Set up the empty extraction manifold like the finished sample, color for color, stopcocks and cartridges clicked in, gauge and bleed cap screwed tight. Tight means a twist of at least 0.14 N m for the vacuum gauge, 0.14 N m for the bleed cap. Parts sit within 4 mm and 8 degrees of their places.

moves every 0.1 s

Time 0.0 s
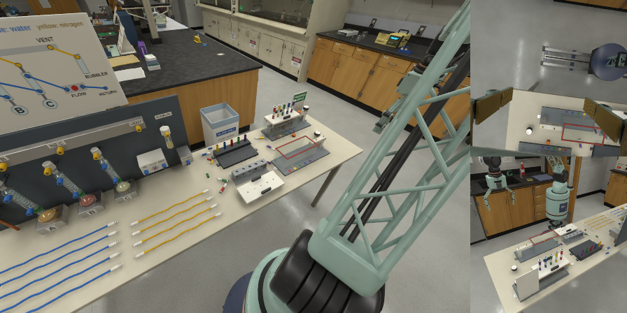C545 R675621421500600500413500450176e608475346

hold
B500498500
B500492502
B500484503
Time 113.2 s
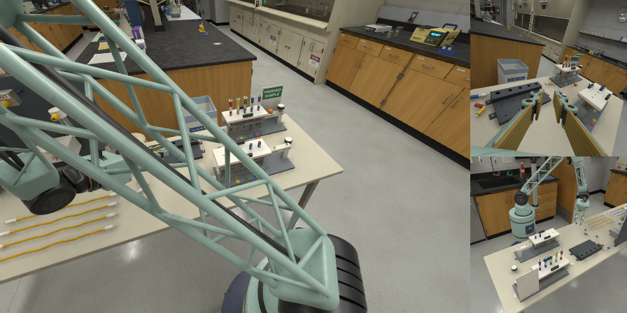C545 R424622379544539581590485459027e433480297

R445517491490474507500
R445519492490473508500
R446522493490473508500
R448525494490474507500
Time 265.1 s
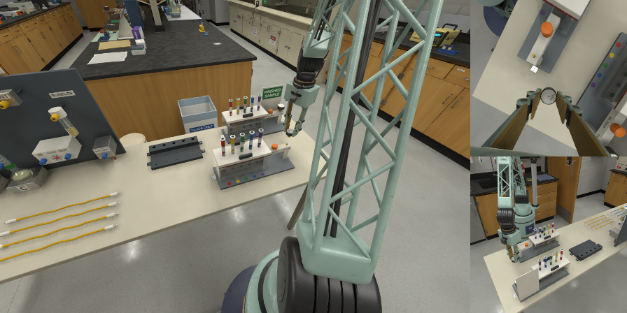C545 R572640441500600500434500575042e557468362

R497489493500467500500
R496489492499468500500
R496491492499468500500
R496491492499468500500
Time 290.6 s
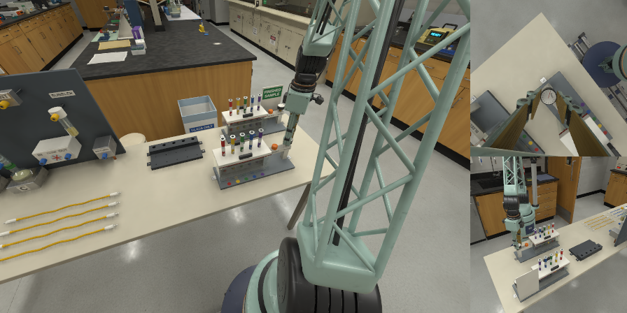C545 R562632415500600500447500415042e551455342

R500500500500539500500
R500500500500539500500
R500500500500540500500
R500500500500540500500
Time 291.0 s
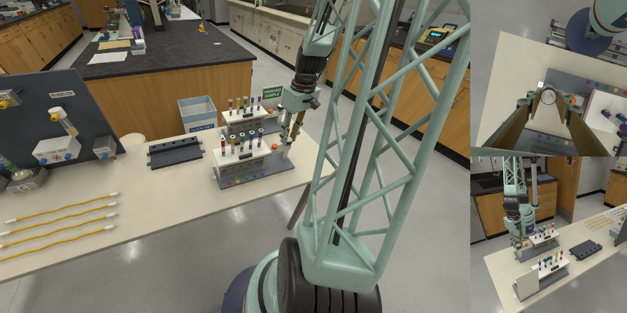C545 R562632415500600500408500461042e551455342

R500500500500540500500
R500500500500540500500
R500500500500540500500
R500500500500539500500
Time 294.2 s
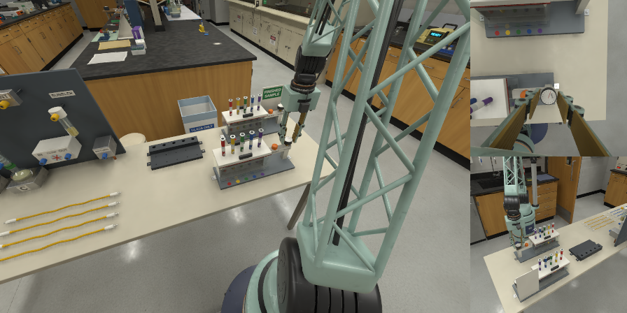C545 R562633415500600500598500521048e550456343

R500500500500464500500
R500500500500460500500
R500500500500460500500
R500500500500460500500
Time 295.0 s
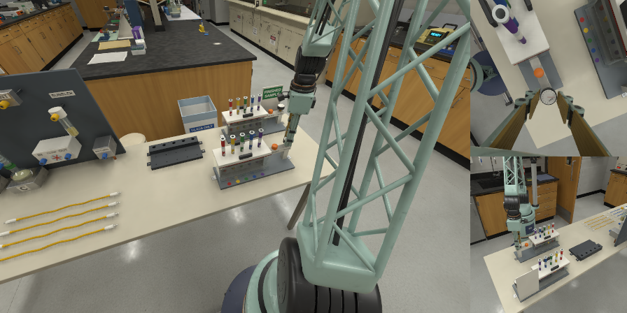C545 R562633415500600500521500598048e550455342

R501500500500460500500
R501500500499460500500
R500500500499460500500
R499500500500460500500
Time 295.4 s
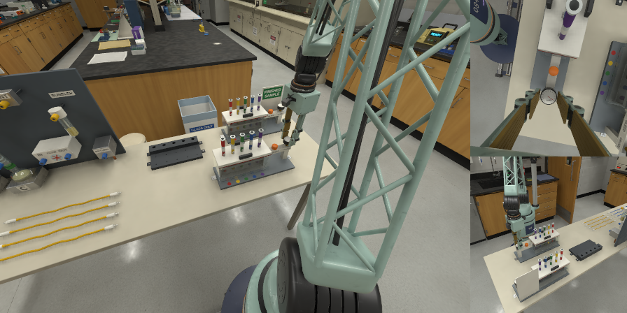C545 R562633415500600500453500588048e550456342

R500500500500461500500
R500500500500464500500
R500500500500477500500
R500500500500491500500
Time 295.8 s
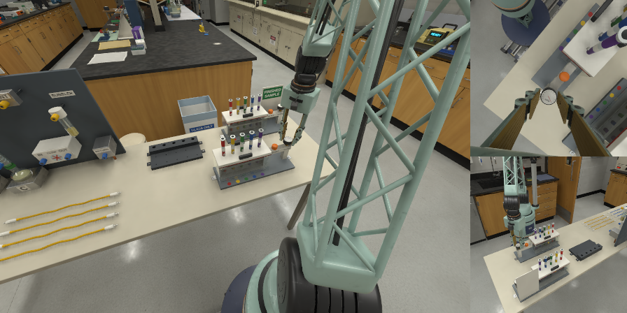C545 R562633415500600500420500560048e550455342

hold
R500500500500501500489
hold
hold
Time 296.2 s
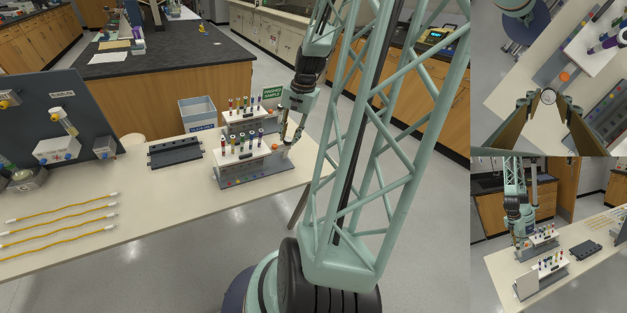C545 R562633415500600500420500560043e550455342

hold
hold
hold
R500500500500514500500
R500500500500529500490
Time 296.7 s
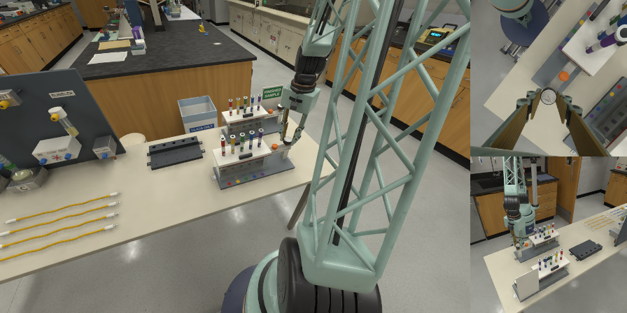C545 R562633415500600500425500566042e550455342

R500500500500536500500
R500501500500538500500
R500501500500539500500
R500501500500540500500
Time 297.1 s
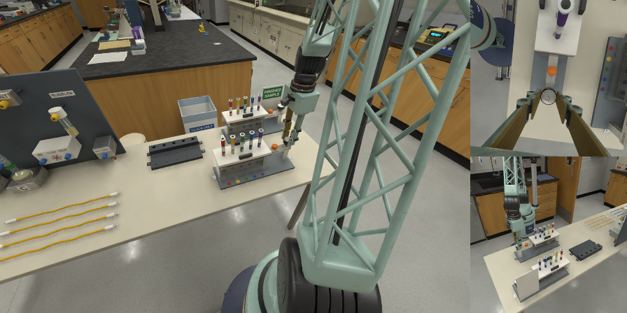C545 R562633415500600500474500596042e550456342

R500501500500541500500
R500501500500540500500
R500501500500540500500
R500501500500540500500
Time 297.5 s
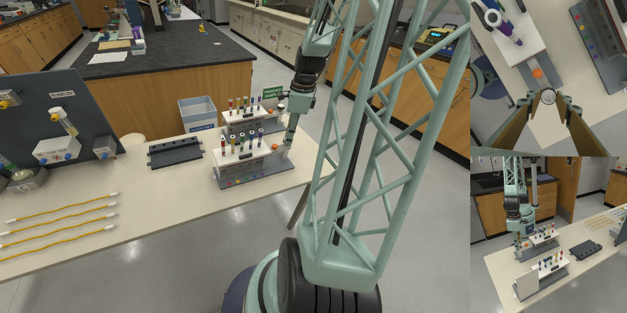C545 R562633415500600500527500596042e550456343

R500501500500539500500
R500501500500535500500
R500501500500531500500
R500501500500527500500
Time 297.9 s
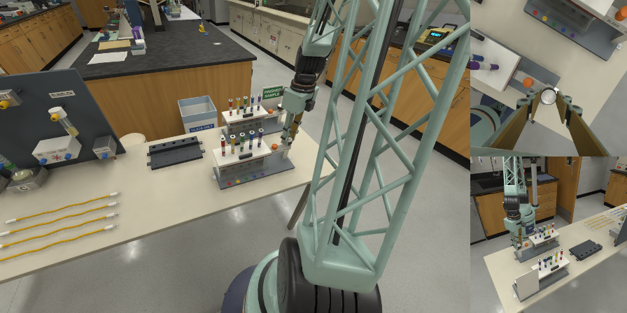C545 R562633415500600500578500563042e551456343

R500501500500524500500
R500500500500522500500
R500500500500523500500
R500500500500525500500
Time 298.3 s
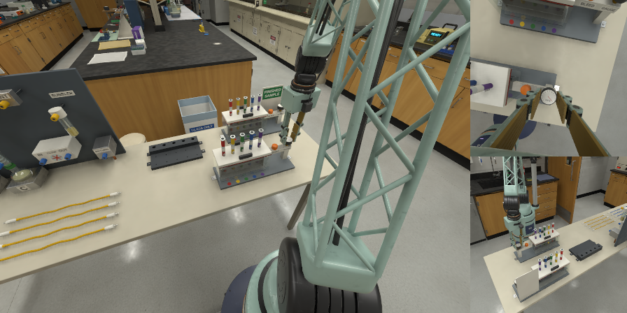C545 R562633415500600500594500535043e551456343

R500500500500522500500
R500500500500513500500
hold
hold
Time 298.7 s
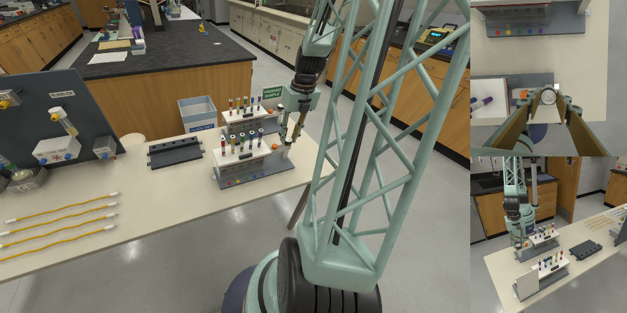C545 R562633415500600500599500516042e551456343

R500500500500502500510
R500500500500502500506
hold
hold
hold
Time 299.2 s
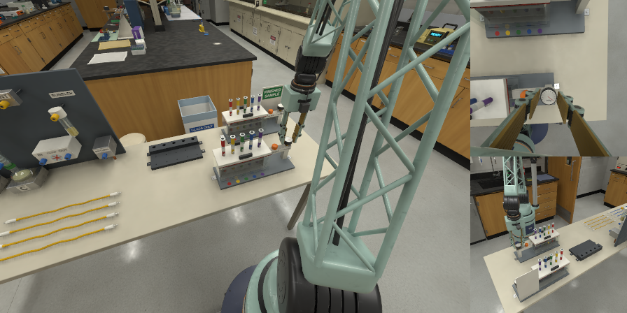C545 R562633415500600500599500515048e551456343

hold
R500489500
R500476499500500500540
R500462496500500500540
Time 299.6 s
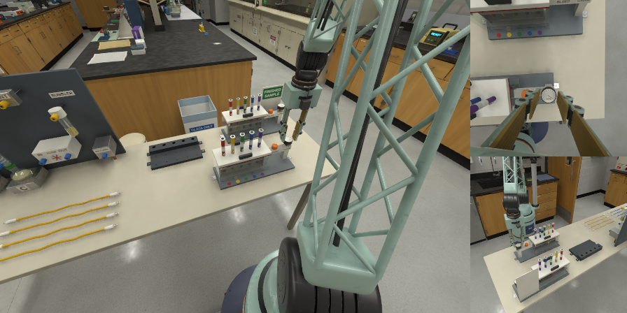C545 R562628415500600500599500515048e550454339

R499455494500500500540
R499448491500500500540
R499445488499500500533
R498447485
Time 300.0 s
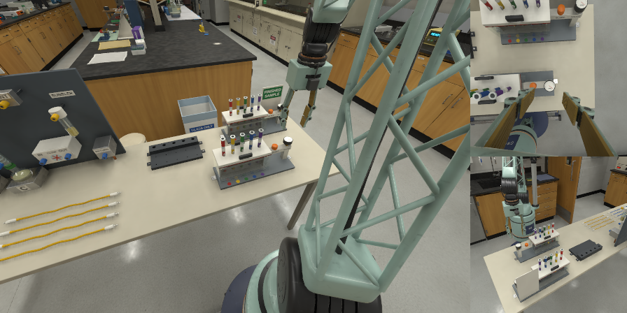C545 R562606411500600501599500515085e547446320

R498450485
R498458486
R498469488
R498483490
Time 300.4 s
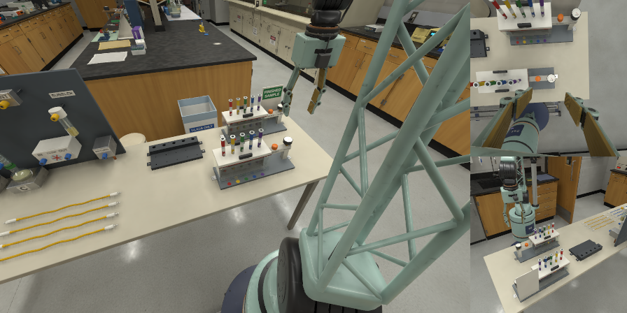C545 R561587405500600501599500515090e545441304

R499493491
R500502495
R500506498
hold
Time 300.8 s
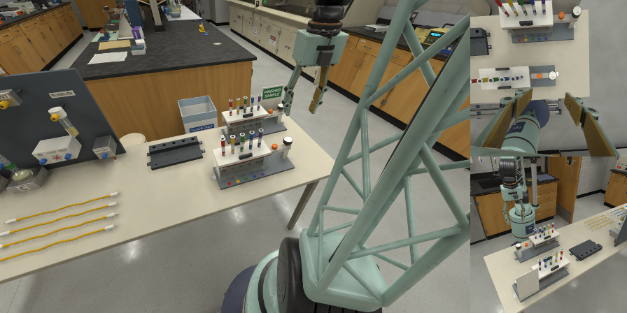C545 R560587402500600500599500515090e544441303

hold
hold
hold
hold
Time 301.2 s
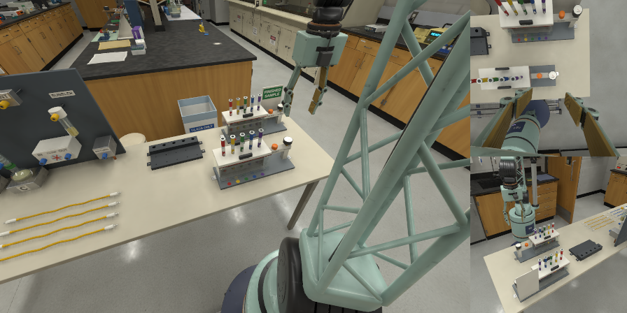C545 R560587402500600500599500515090e544441303

hold
hold
hold
hold
